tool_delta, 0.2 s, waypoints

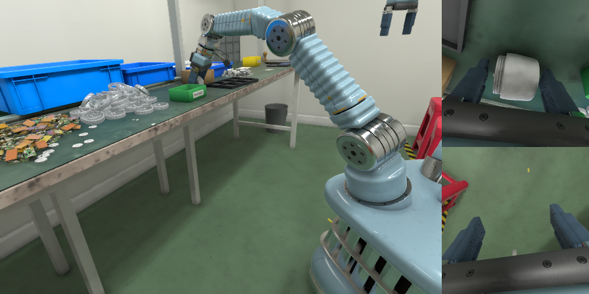R 663 6 1017, 0 100 0, -97 0 -25, 94. L -111 156 988, -40 90 19, -34 5 -94, 73. Camera 931, -2 40 91, 100 5 0

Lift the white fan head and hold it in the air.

R500500500500500500500 L499500500500500499476
